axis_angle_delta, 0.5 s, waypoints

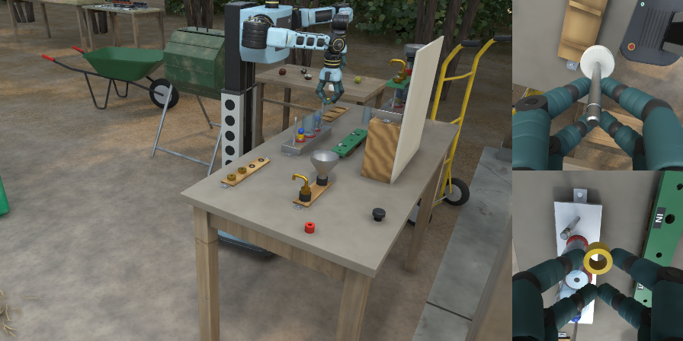R 433 -302 997, 1 0 -100, 100 -7 1, 20, tips 19 -18 130, 19 18 131, -19 7 127, -19 -7 127. L 356 102 1026, 2 0 -100, -99 -15 -1, 5, tips 19 9 132, 19 -12 132, -19 -5 130, -19 6 130. Base. Camera 804 -1860 1481, -35 82 -46, 91 41 3

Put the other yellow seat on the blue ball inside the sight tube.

right position: -3.7 -3.1 -1.6; rotation: -0.06 0.75 0.66 1.1; gripper: 0.5; thumb: 0.0 0.8 -0.3; index: 0.0 -1.3 -0.5; middle: 0.0 -0.2 -0.1; ring: 0.0 0.2 -0.1
left position: -4.9 -0.9 1.7; rotation: -0.01 0.10 -0.99 7.3; gripper: 0.1; thumb: 0.0 -1.0 -0.4; index: 0.0 1.6 -0.7; middle: 0.0 1.1 -0.5; ring: 0.0 -1.1 -0.5
base: 0.0 0.0 0.0
